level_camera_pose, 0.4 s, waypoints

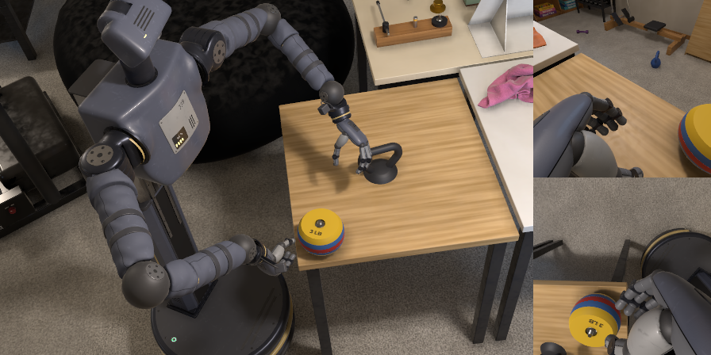R -146 1441 969, 56 37 74, -19 93 -32, 34, tips 15 22 124, 21 71 125, 4 71 125, -13 72 122, -28 74 109. L 29 1485 1283, -30 84 -46, -89 -7 46, 58, tips 15 -10 124, 21 -83 125, 4 -84 125, -12 -84 122, -27 -85 109. Base. Camera 1640, -11 76 64, 99 14 0
R464860492556537574481593468034t500500500i500500500m500500500r500500500l500500500 L507871571470584454411493546058t500500500i500500500m500500500r500500500l500500500 B500500500

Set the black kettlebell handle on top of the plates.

L514870578480591463434516573058t500499500i500501500r500501500
